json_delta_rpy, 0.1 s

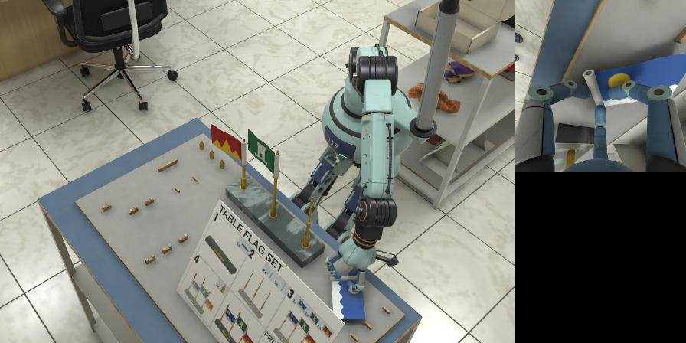R 477 427 868, 23 1 -97, 97 6 23, 29, tips 0 -23 133, 19 11 132, -19 11 133. Base. Camera 1191 853 2137, -45 -51 -73, -76 65 2

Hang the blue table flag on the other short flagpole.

{"arm": {"position": {"x": 0.2, "y": -0.5, "z": 0.6}}}
